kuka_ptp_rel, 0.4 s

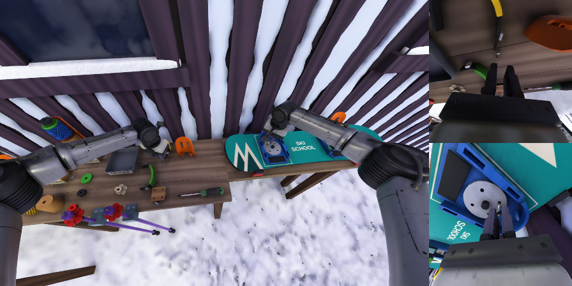R joints 81 42 -95 72 87 -78 70, 626 -327 89, 0 0 -100, 64 77 0, 10. L joints 89 34 -107 85 91 -71 29, 591 200 90, 1 -2 -100, -36 -93 1, 16. Torso joints 300. Base. Head -6 55. Camera 232 -8 658, 57 -6 -82, -11 -99 0

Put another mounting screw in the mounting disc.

R: PTP_REL {A1 -0.26, A2 -0.13, A3 0.04, A4 -0.21, A5 -0.11, A6 0.20, A7 -0.06}
R: GRIP(0.3)
L: PTP_REL {A1 -0.31, A2 -0.04, A3 -0.21, A4 -0.62, A5 -0.40, A6 -0.17, A7 1.08}
